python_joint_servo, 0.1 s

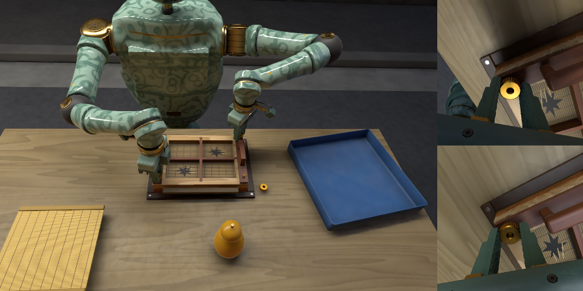R joints 84 7 -63 77 125 -143 -137, 526 -25 83, 1 0 -100, -97 25 -1, 25. L joints 124 59 -114 132 129 -96 151, 363 239 83, 0 0 -100, 80 -61 0, 26. Torso joints 320. Base. Camera 1026 94 800, -65 7 -76, 5 100 5
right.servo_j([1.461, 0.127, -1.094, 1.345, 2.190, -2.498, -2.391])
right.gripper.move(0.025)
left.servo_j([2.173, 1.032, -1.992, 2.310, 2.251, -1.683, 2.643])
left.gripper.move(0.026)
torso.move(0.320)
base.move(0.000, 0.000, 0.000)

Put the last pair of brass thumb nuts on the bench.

right.servo_j([1.461, 0.124, -1.080, 1.347, 2.209, -2.527, -2.474])
right.gripper.move(0.012)
left.servo_j([2.201, 1.030, -2.003, 2.305, 2.274, -1.683, 2.740])
left.gripper.move(0.012)
